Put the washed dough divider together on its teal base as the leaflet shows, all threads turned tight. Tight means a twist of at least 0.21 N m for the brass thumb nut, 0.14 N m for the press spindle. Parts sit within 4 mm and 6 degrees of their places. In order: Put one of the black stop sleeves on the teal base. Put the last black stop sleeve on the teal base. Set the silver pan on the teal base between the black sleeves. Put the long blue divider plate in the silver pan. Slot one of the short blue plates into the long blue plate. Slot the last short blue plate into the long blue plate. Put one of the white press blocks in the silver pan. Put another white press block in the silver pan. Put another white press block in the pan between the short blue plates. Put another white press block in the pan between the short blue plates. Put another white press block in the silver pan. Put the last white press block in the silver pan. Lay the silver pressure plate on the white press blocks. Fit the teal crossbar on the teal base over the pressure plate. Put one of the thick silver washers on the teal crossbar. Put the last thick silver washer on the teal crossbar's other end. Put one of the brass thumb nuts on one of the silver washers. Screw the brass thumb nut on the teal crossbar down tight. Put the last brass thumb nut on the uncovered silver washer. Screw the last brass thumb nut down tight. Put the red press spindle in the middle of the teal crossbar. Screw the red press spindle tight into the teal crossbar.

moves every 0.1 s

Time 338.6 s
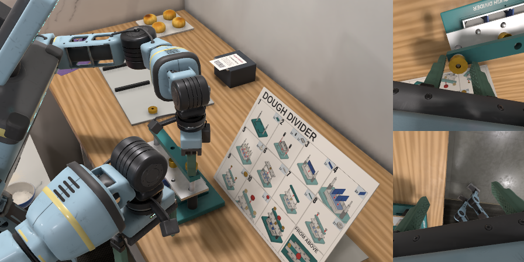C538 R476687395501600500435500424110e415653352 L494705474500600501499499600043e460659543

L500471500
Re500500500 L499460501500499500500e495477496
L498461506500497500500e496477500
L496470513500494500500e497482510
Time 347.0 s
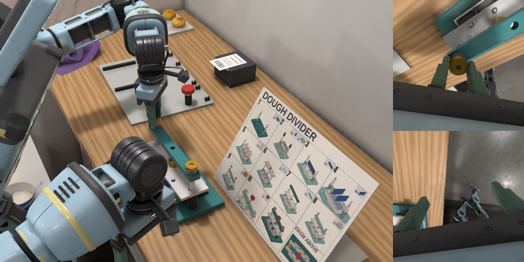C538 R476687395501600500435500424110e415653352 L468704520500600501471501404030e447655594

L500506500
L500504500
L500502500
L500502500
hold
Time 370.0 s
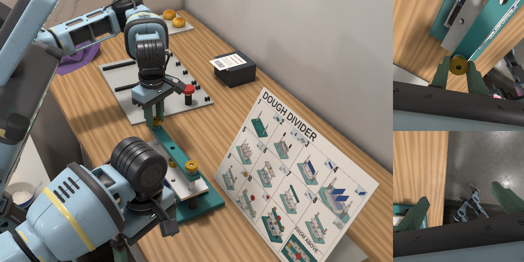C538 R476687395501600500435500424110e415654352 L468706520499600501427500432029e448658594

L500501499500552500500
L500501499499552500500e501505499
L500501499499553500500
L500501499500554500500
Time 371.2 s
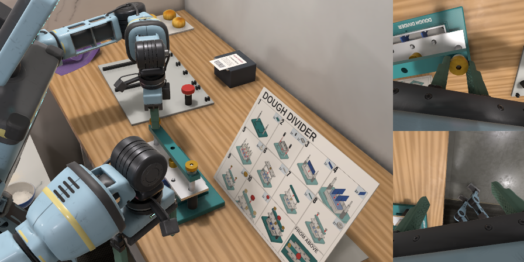C538 R476687395501600500435500424110e415653352 L468706520500600501504499600029e449663594

L499502499500553500500
L499502500500553501500e500505501
L499502500500553501500
L499502500500553500500
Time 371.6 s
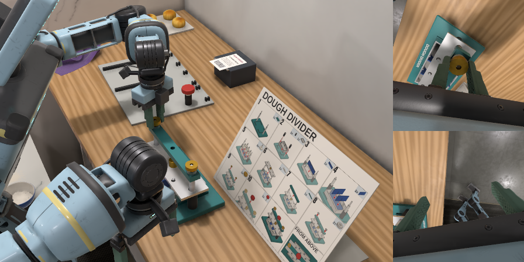C538 R476687395501600500435500424110e415653352 L468707520501600501574499568029e449666593

L499502500500541500500e500502500
L499502500500520501500
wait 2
L499502500500500500500
hold
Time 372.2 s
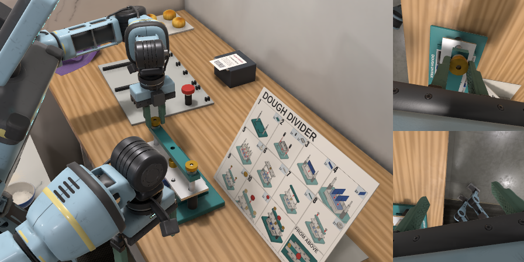C538 R476687395501600500435500424110e415653352 L468707520501600501590499544029e449666593

hold
L499502500500500500510
hold
L500501500500499500500
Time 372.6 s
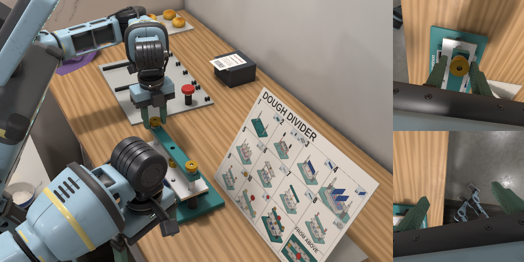C538 R476687395501600500435500424110e415654352 L468707520501600501590499544039e449666593

hold
L500499501500488500500
L500499500500467501500
L500499500500453501500
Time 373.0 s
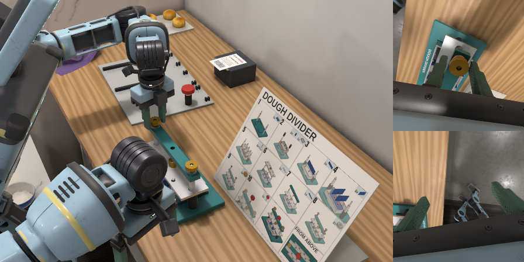C538 R476687395501600500435500424110e415653352 L468707520500600501571500570039e449666593

L500500500500448500500e499495501
L500500500500448500500
L500500500500447500500
L500500500500448500500e499496502
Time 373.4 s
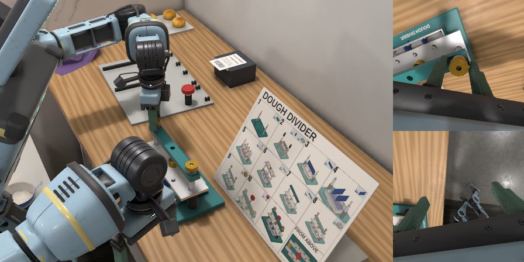C538 R476687395501600500435500424110e415653352 L468707520500600501501499600039e449665594

L500500500500447500500
L500500500500448500500
L500500500500447500500e499495501
L500500500500447500500
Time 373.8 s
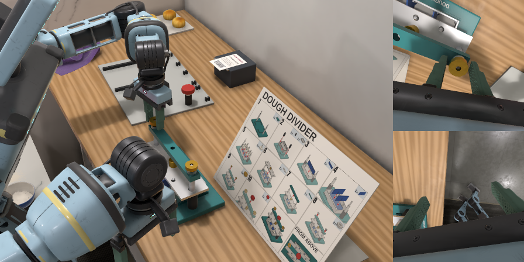C538 R476687395501600500435500424110e415654352 L468707520500600501430500571039e449663594

L500499500500448500500e499493500
L500500500500448501500
L500500500500447500500
L500500500500447500500e499493500
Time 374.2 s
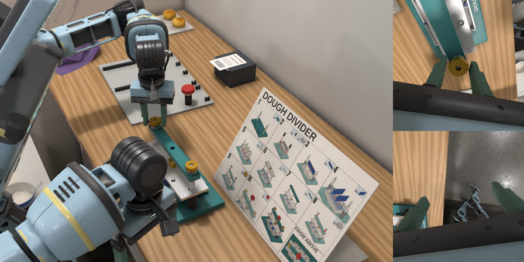C538 R476687395501600500435500424110e415653352 L468707520500600501400500501039e448661594

L500499500500448500500
L500499500500448500500
L500500500500447501500
L500500499500448501500e499493501
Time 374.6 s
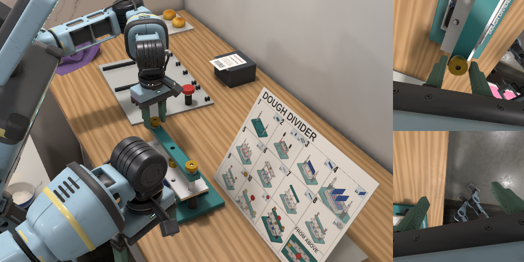C538 R476687395501600500435500424110e415653352 L468707520499600501429500430039e448659594

L500500500500448500500
L500500500500447500500
L500500500500447500500
L501500500500448500500e499494499
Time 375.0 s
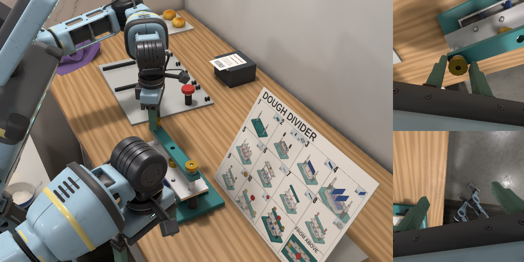C538 R476687395501600500435500424110e415653352 L468707520500600501499501400039e448657594

L500500500500448500500
L500500500500447500500
L500499500500447500500e498493501
L500499500500447500500
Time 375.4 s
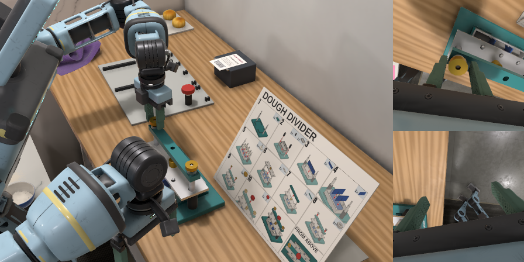C538 R476687395501600500435500424110e415653352 L468706520500600501570501428039e447654594

L500500499500447500500
L500500499500459500500e499495500
L500500500500480500500
hold
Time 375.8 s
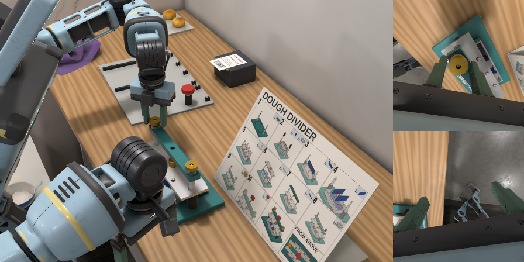C538 R476687395501600500435500424110e415653352 L468706520500600501595501468039e447652594

hold
L500500500500501500461
hold
hold
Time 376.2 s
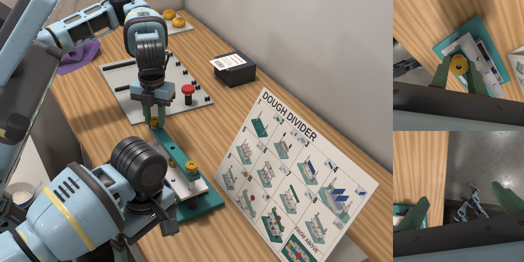C538 R476687395501600500435500424110e415654352 L468706520500600501595501467029e447652594

hold
L500500500500503500500
L500500500500521500500
L500501500500542500500e501504500
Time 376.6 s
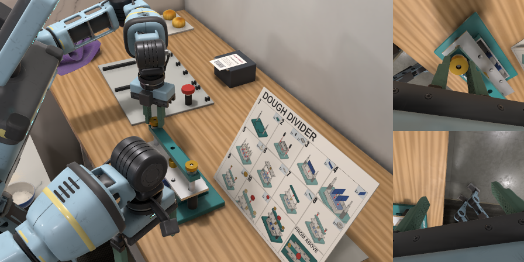C538 R476687395501600500435500424110e415654352 L468706520500600501585501448029e447652594

L500501500500551500500
L500501500500552500500
L500501500500552500500e501506501
L500501500500553500500
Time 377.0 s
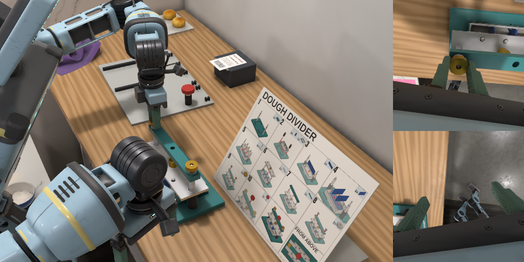C538 R476687395501600500435500424110e415653352 L468706520500600501524501403029e447655594

L500501500500553500500
L500501500499552500500e501505500
L500501500499552500500
L500501500500553500500
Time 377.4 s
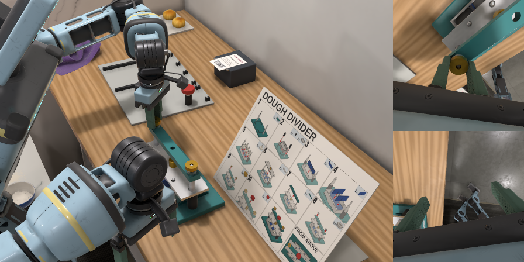C538 R476687395501600500435500424110e415653352 L468706520500600501449501414029e448657594

L500501500500553500500e501505500
L500501499500553500500
L500501500500553500500
L500501500500553500500e501505499
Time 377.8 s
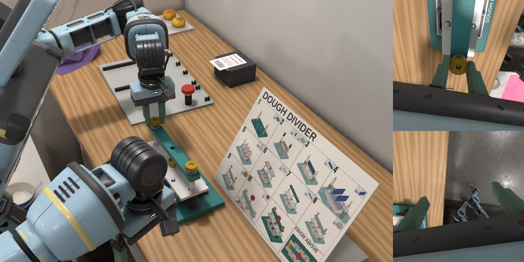C538 R476687395501600500435500424110e415654352 L468707520500600501403500475029e448660594

L500501500500552501500
L500501500500552501500
L500501500500553500500e501504499
L500501500500553500500
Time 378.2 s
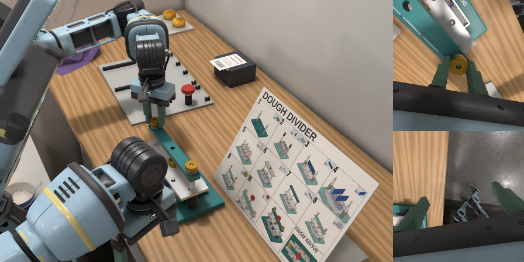C538 R476687395501600500435500424110e415653352 L468707520500600501414500551029e448662594

L500501500500552501500
L500501500500553501500e501504499
L500501500500553500500
L500501500500552500500
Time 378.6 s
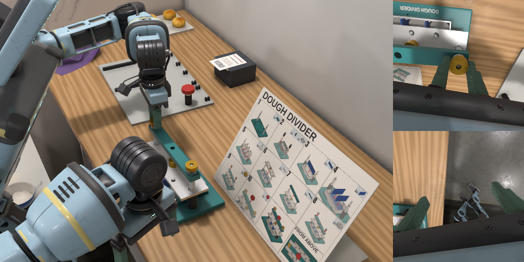C538 R476687395501600500435500424110e415653352 L468707520500600501475499597029e449664594

L499501500500553500500e501503498
L500501500500551500500
L500501500500540500500
L500501500500529500500
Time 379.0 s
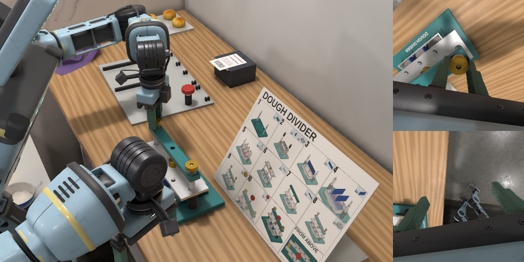C538 R476687395501600500435500424110e415653352 L468707520500600501539499592029e449665593

L500501500500524500500
L500501500500522500500e500499500
L500501500500514500500
hold
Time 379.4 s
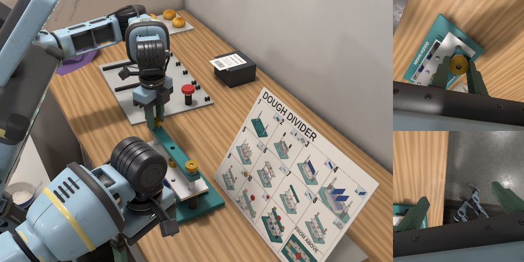C538 R476687395501600500435500424110e415654352 L468707520500600501561499579029e449665593

hold
L500501500500501500500
hold
L500501500500501500500
L500501500500505500500
L500501500500509500500
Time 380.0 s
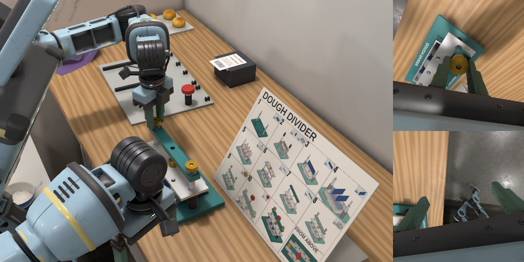C538 R476687395501600500435500424110e415654352 L468707520500600501565499576029e449665593

L500501500500507500500
hold
hold
L500501500500501500527
hold
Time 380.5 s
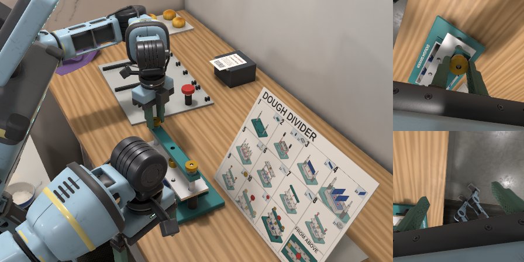C538 R476687395501600500435500424110e415654352 L468707520500600501567499574029e449666593

hold
hold
hold
hold
L500499500
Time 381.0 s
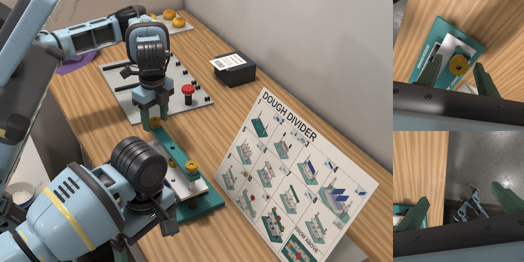C538 R476687395501600500435500424110e415654352 L468707520500600501568499573056e449666593

L500493500
L500486501500499500500
L501480506500495500500
L504479513500491500500
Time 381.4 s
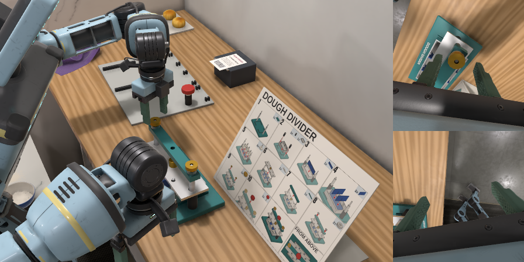C538 R476687395501600500435500424110e415654352 L469700522500600501564499577056e449663594

L508489525500484500500
L511501536500477500500
L512510544500472500500e477504531
L513514547500471500500e474505532
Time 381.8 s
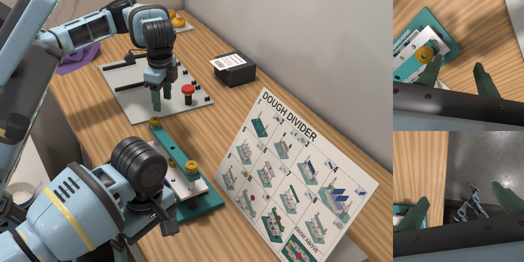C538 R476687395501600500435500424110e415653352 L473701537500600501534499594056e442663604

L513516547500470500500
L513517548500470500500
L514516547500470500500
L514516548501470500500
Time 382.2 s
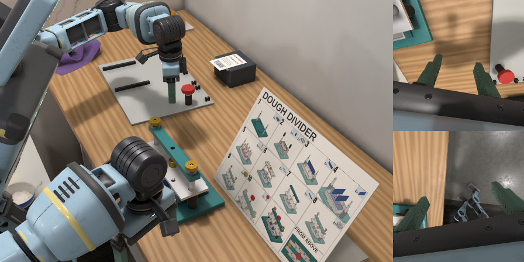C538 R476687395501600500435500424110e415653352 L479708558499600500489500599056e431667615

L513516547501470500500
L513516547500470500500e479503515
L514515547500470500500
L514515547501471500500
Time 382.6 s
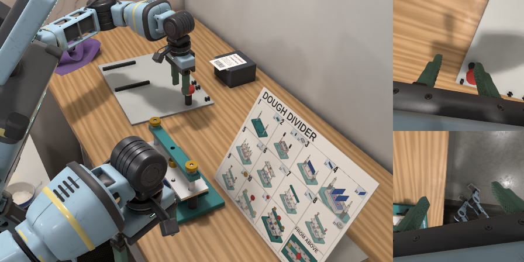C538 R476687395501600500435500424110e415653352 L485715578499600500447500585056e422669621

L512516545501472500500
L511513541500474499500
L509510531500480499500
L506506519501488500500
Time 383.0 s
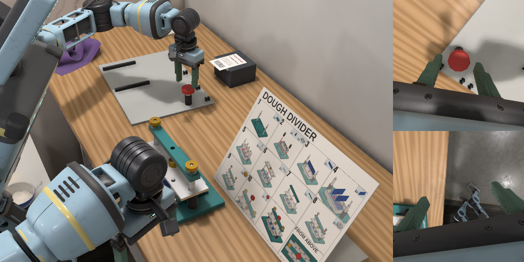C538 R476687395501600500435500424110e415653352 L489720594499600500422500562056e418671623

L503503509501494500500
hold
hold
hold
L500503500
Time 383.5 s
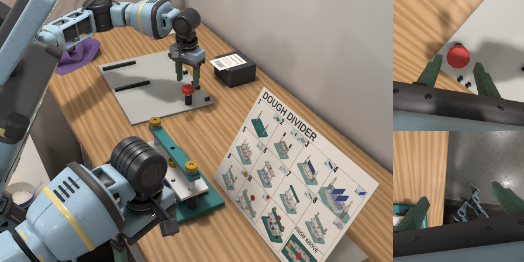C538 R476687395501600500435500424110e415653352 L490721595499600500420499559056e418672623

L500507499
L500512499
L500514500
L500514500
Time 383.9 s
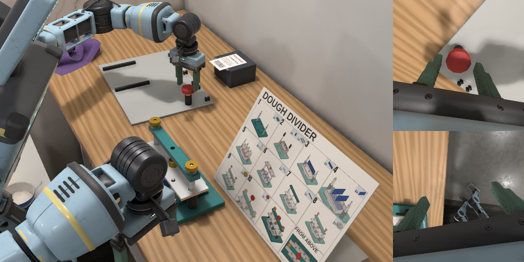C538 R476687395501600500435500424110e415653352 L490725595499600500420499560056e418673623

L500512500
L500509500
L500505500
hold
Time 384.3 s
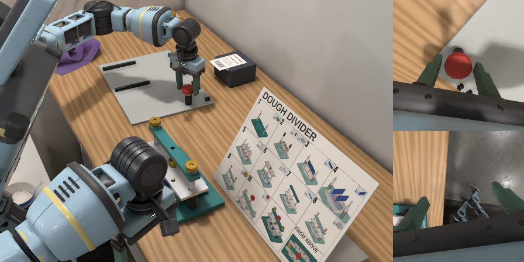C538 R476687395501600500435500424110e415653352 L490729595499600500420499560056e418674623

hold
L500500500
hold
L500500500500500500460
L500500500500500500460
L500500500500500500460
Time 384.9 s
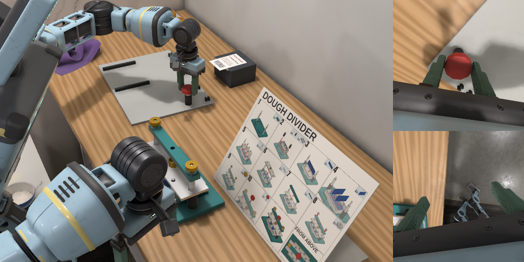C538 R476687395501600500435500424110e415653352 L490729595499600500420499560045e418674623

L500500500500500500490
L500499500500500500490
L500497500500500500490
L500491500
L500481500e499491501
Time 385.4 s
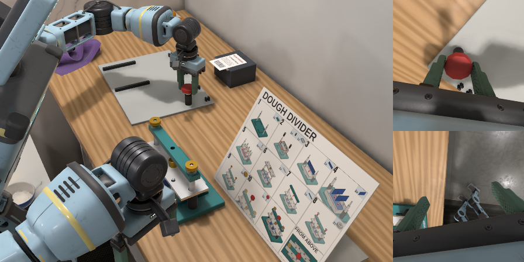C538 R476687395501600500435500424110e415653352 L490728595499600500420499560044e418674623

L500471499
L499463494500497500500
L499462487500493500500
L498470475500486501500
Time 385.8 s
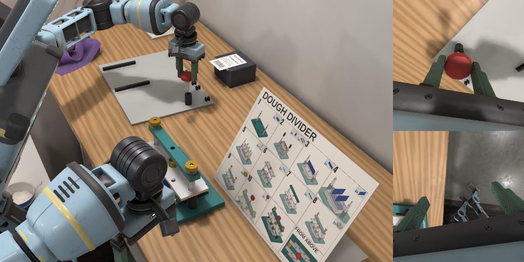C538 R476687395501600500435500424110e415653352 L489713592500600500417500555044e419669623

L497479463500479501500
L496486455500474500500e517494489
L496489450500472500500e520493486
L496490448500471500500e521492484
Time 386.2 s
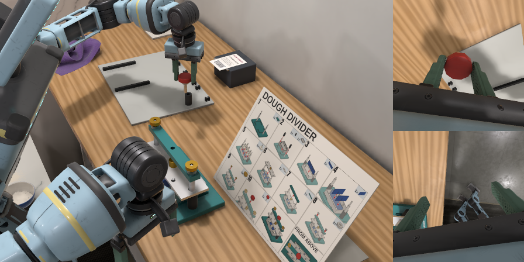C538 R476687395501600500435500424110e415654352 L488706574500600501403499523044e426667618

L496491448499471500500
L495491449499471500500
L495492449500470501500
L496490450500470500500
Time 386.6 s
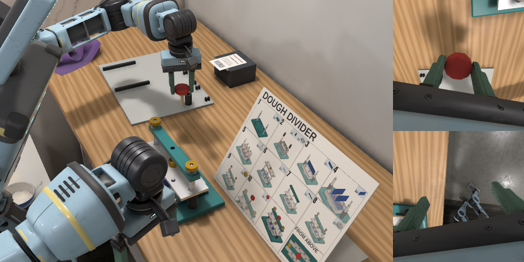C538 R476687395501600500435500424110e415653352 L486702552499600501402500479044e437664609

L496490449499470500500e523489473
L495490449499470500500
L495490450500471500500
L496490449500471500500
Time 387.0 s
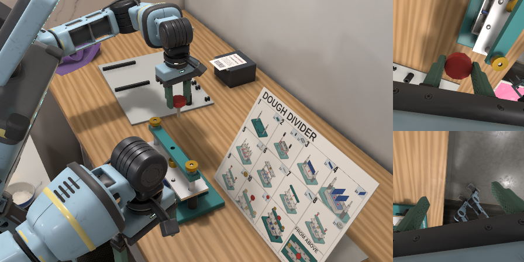C538 R476687395501600500435500424110e415653352 L484698530500600501420500439044e447660596

L496490448500470500500
L495490449499470500500e517486461
L495491450499471500500e515486461
L496495455499474500500e511490463
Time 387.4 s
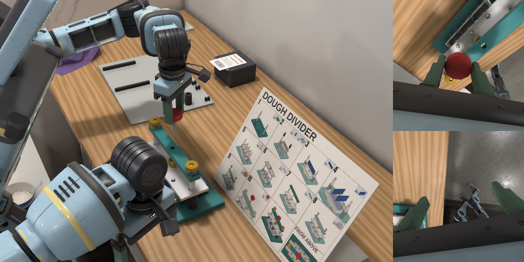C538 R476687395501600500435500424110e415653352 L482694508500600501454500411044e455654579

L497501463500479500500e508495470
L498504476500486500500
L499505488500492500500
L500503495
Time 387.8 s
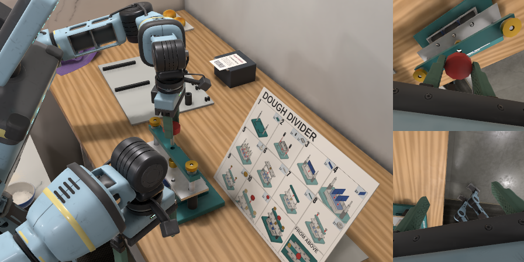C538 R476687395501600500435500424110e415653352 L481695497500600501476501403044e458653569

L500502499
hold
hold
L500501501
L500502501
